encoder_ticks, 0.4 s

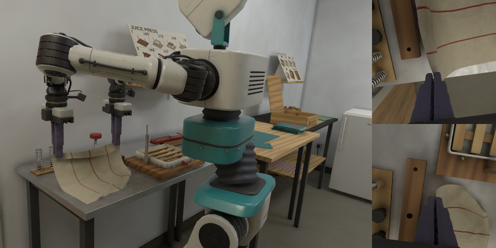R joints 99 1 -108 75 -76 75 -9, 470 44 112, 0 1 -100, -99 17 0, 2. L joints 102 46 -114 88 -81 75 120, 514 282 111, 0 0 -100, -99 17 0, 2. Torso joints 359. Base. Camera -313 898 450, 47 -86 -21, -87 -49 7
3172,2057,814,2904,1182,2896,1946,2,3210,2571,751,3053,1127,2902,3409,2,359,0,0,2048

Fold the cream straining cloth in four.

3259,2078,872,3004,1232,2952,2023,1,3312,2652,775,3174,1158,2998,3447,0,360,0,0,2048
